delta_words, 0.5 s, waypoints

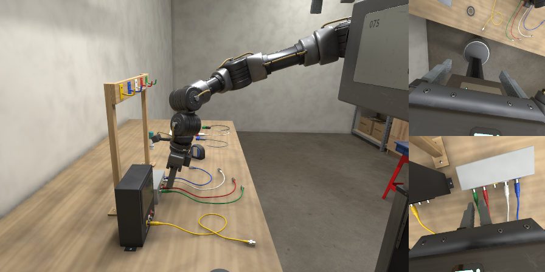R -108 408 775, -25 97 0, 2 0 100, 13. L 234 -99 535, 0 100 0, -3 0 100, 110. Base. Camera 479, 0 30 95, 100 -1 0

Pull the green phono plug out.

R left 12 down 33 near 1 L right 0 tipaway 0 B500500500
